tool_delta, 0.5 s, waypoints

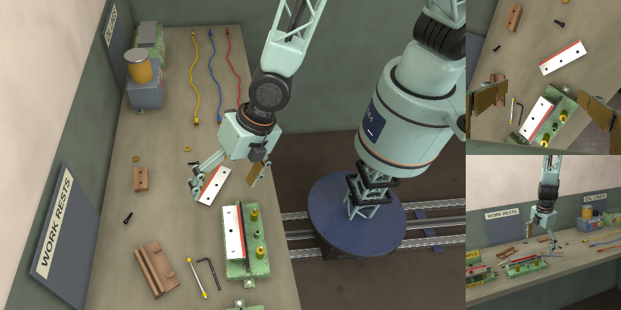R -23 740 499, -31 94 -12, 83 33 45, 166. Base. Camera 849, 0 77 64, 100 0 0

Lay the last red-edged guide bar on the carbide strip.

R566521517501537449500 B500500500
